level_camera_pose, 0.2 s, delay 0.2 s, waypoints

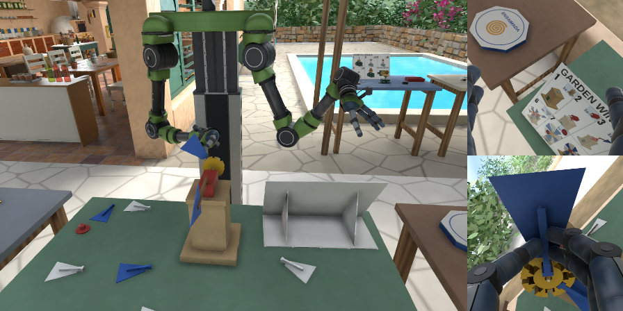R -127 468 996, -18 3 -98, -68 72 15, 2, tips 0 -10 144, 12 9 146, -12 9 146. L 483 387 990, 44 68 -59, -76 -6 -64, 126, tips 0 75 145, 12 -74 147, -12 -74 147. Base. Camera 797, -1 44 90, 100 2 0
R468617499482503402432572515002t500500500i500500500m500500500 L621597498544568441424494436126t500500500i500500500m500500500 B500500500

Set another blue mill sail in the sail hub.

R467619501481503402442580514000t500516492i500484493m500484493 L621597498544568441424493436126
